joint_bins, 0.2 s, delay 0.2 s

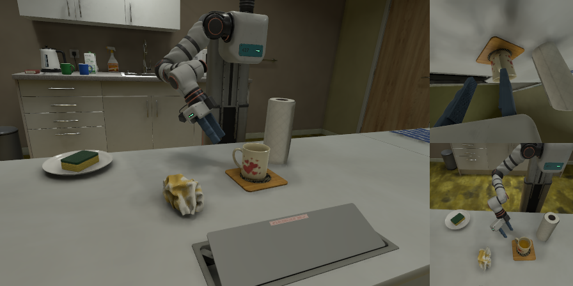R joints -5 47 109 73 -68 -43, 433 -263 125, 37 50 -78, -80 60 0, 55. Torso joints 809. Camera 1125 -567 346, -88 36 -32, 37 93 5

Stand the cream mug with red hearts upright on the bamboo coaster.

done
